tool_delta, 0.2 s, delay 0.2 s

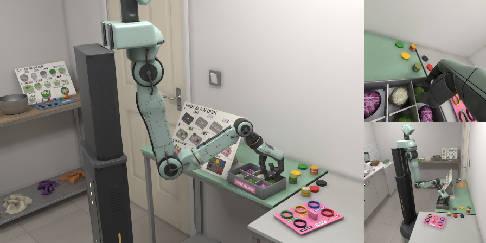R 357 821 1615, 2 100 1, 100 -2 -5, 10, tips 20 35 149, 21 77 151, 8 52 90, -13 48 80. Base. Camera 891, -1 33 94, 100 4 0

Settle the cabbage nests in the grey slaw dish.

R496503517500499500499t500500500i500500500m500500500r500500500 B500500500
